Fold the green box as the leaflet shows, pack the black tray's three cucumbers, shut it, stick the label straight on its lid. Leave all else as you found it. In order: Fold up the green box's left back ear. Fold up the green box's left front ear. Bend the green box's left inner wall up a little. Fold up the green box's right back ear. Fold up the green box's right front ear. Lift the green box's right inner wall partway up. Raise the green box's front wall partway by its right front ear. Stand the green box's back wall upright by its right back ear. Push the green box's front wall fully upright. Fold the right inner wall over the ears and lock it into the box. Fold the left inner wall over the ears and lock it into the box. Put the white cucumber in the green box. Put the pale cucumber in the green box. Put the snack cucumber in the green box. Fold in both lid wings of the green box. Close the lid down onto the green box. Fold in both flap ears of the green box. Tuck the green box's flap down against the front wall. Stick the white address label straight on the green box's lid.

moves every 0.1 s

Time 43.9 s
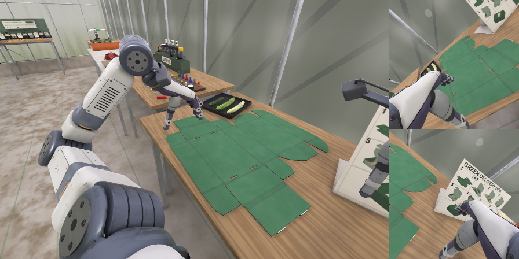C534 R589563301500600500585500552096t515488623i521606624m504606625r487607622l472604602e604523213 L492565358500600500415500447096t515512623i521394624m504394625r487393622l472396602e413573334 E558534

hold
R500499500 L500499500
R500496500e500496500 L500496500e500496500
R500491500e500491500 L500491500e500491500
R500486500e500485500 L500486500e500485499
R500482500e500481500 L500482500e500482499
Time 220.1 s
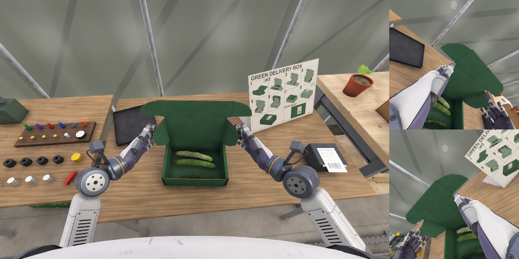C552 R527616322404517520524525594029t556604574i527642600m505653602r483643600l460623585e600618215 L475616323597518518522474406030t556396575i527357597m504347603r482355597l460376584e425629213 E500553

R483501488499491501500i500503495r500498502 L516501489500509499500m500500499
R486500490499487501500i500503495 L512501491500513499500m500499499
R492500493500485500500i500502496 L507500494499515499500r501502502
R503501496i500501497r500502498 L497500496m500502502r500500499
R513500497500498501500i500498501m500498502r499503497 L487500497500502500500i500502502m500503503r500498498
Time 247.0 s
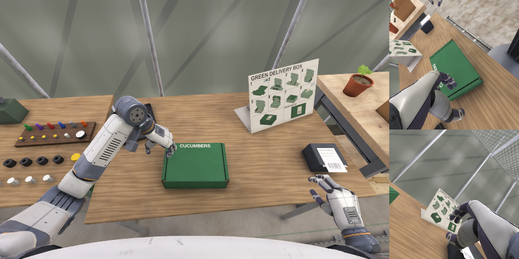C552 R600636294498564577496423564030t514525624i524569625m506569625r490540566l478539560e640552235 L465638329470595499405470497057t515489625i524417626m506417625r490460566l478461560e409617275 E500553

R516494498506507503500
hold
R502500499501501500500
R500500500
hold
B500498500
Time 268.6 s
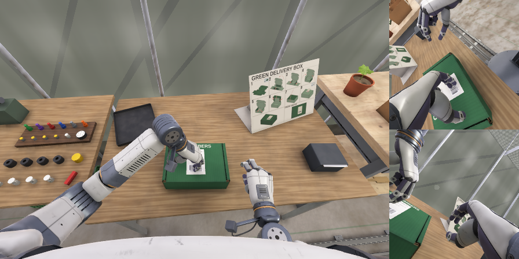C552 R545638309500571571502429571036t515522625i524573625m506573626r490540566l479539560e613606212 L489646318470595498405470495073t515497625i524409626m506409625r490460566l478461560e418619277 E500553

R511493505i499516500m500516500 L465487501501493496500
R515490507 L452482500501490495500
R519489508 L443479500501488494500
R520488508 L439478501501488493500
R520488508 L440477501501488494500e456484468
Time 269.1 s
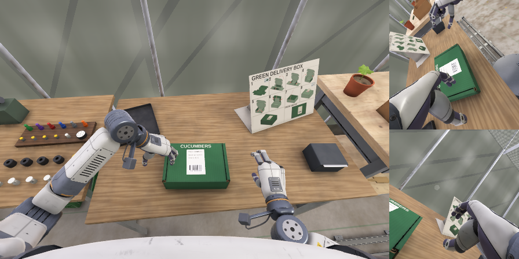C552 R554633313500571571502429571060t515509625i523584625m506584626r490540566l479539560e620599215 L463636319481598496405481477080t515501625i524406626m506406625r490460566l478461560e398614266 E500553

R518490508 L446479500501489495500e464484470
R514492506 L460485500501492496500
R510495504 L473490501501495497500
R505497503 L487495501500497499500
L495498500
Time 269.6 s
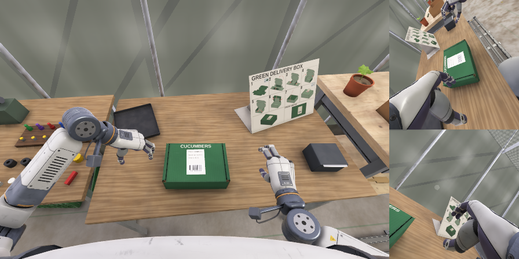C552 R559630315500571571502429571060t515509625i523584625m506584626r490540566l479539560e625593217 L448630319487599495407486466080t515501625i524406626m506406625r490460566l478461560e385608256 E500553

hold
hold
hold
hold
hold
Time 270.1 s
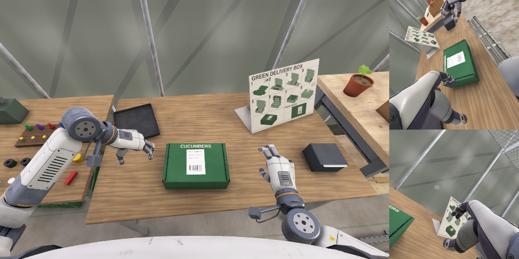C552 R559630315500571571502429571060t515509625i523584625m506584626r490540566l479539560e625593217 L448630319487599495407486466080t515501625i524406626m506406625r490460566l478461560e385608256 E500553

hold
hold
hold
hold
hold
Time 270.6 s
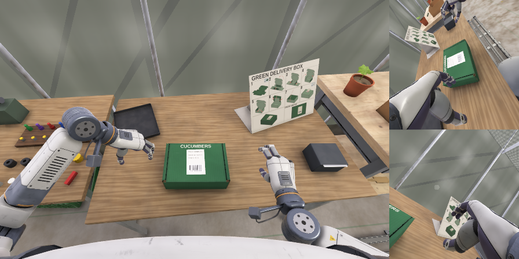C552 R559630315500571571502429571060t515509625i523584625m506584626r490540566l479539560e625593217 L448630319487599495407486466080t515501625i524406626m506406625r490460566l478461560e385608256 E500553

done
